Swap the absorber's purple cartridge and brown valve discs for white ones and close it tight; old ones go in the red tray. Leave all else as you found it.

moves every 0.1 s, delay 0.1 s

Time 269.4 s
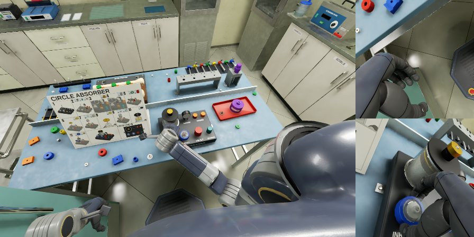C556 R488669328500600500508500600049t517515624i523578626m506578625r490543556l478541551e548634255 L429663240514588455527453416040t515481624i521426625m504426626r488425622l473423609e439602164 E482556

R500499499500514500500t502515498i499493499m499492498l500500501
R500500499500528500500t502522496i499489498m499489497
R501500499500534500500m499488497
R502500499500533500500m499487497
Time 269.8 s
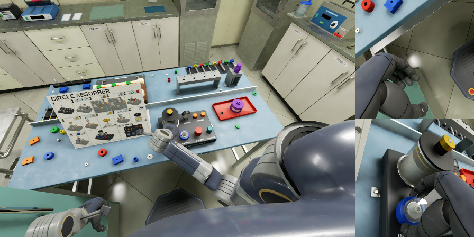C556 R488669328499600501540500592047t513516624i524577625m507579625r490543556l478541551e542634261 L429663240514588455527453416040t515481624i521426625m504426626r488425622l473423609e439602164 E482556

R503499498500522499500
Rt509521497m499486497l500500499
R503499498499502500500
Rt511521497
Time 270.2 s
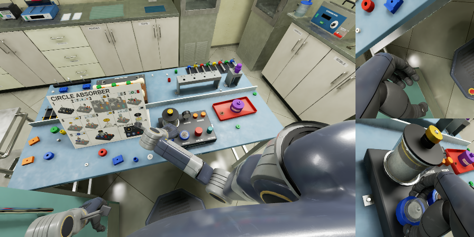C556 R488669328500600500556500583047t511516624i525577625m506579626r490543556l478541551e538633264 L429663240514588455527453416040t515481624i521426625m504426626r488425622l473423609e439602163 E482556

hold
Rt509516498i498492499m500490498
R502500499500500500500t503506500i499497500m500497500
R502500499500498500500t499499500i500501500m500501500
R502500499500495500500t500498500i500502500m500502500
R502499499500494500500t500497500i500503500m500503500
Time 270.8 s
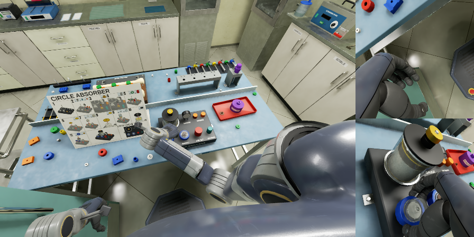C556 R488669328500600500553500585050t512514624i526579625m507581626r490543556l478541551e539634263 L429663240514588455527453416040t515481624i521426625m504426626r488425622l473423609e439602164 E482556

R501493499t500496500i500504500m500504500
R501486499t501496500i499504500m500502500r500498503l501498502
R500478500t502498500r500499503l501498505
R501475500t503499500i499501500r500498506l501499504
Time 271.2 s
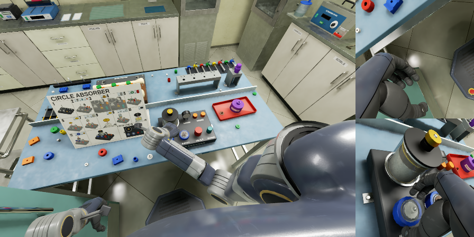C556 R488664328500600500550500587058t512510624i525583625m507584626r490542558l478540552e538634264 L429663240514588455527453416040t515481624i521426625m504426626r488425622l473423609e439602164 E482556

R506479501500502500500t502500500i499500500r500499504l501500506
R513485502500504500500
R526490505500506500500r500500502
R536494507500506500500r500500502
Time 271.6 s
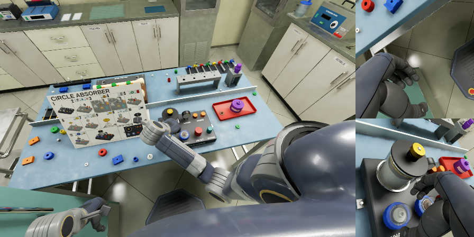C556 R492656329500600500553500585059t514510624i524584625m507584626r490541563l479539558e539634264 L429663240514588455527453416040t515481624i521426625m504426626r488425622l473423609e439602164 E482556

R538499507500506500500r500500502l500500501
R533503506500506500500r500500502
R523506505500506500500
R514507503500505500500r500499501
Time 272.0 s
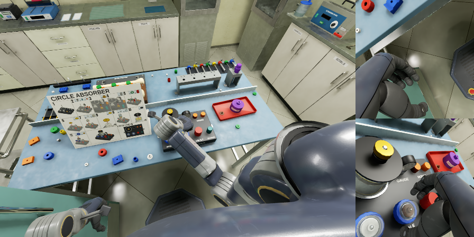C556 R506656332500600500561500579059t514510624i524584625m507584626r490541565l479539559e543634259 L429663240514588455527453416040t515481624i521426625m504426626r488425622l473423609e439602164 E482556

R506505500
hold
hold
hold
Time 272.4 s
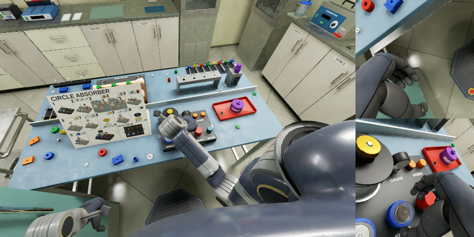C556 R509658332500600500563500577059t514510624i524584625m507584626r490540566l479539559e544634259 L429663240514588455527453416040t515481624i521426625m504426626r488425622l473423609e439602164 E482556

R501507500
R501515500
R501520500
R501520500
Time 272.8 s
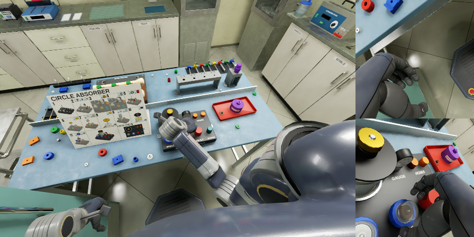C556 R509664332500600500563500577059t514510624i524584625m507584626r490540566l479539559e545634257 L429663240514588455527453416040t515481624i521426625m504426626r488425622l473423609e439602164 E482556

R501515500
R501509499t501504500i500496500m500495499
R500504499t501505500i500495500
Ri500495500m500495500
